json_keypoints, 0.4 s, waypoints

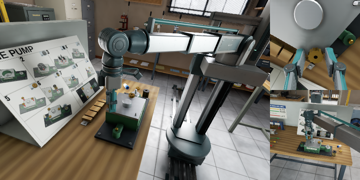R 703 -551 94, -1 0 -100, 80 60 -1, 36. Base. Camera 1087 -390 411, -85 -17 -51, -26 96 12
{"arm": {"points": [703.6, -550.4, 214.3, 680.4, -567.6, 94.5, 725.0, -533.9, 94.0]}, "base": [0.0, 0.0, 0.000]}

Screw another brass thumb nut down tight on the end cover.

{"arm": {"points": [703.8, -550.4, 214.3, 694.8, -556.7, 94.4, 710.8, -544.7, 94.2]}, "base": [0.2, 0.0, 0.000]}
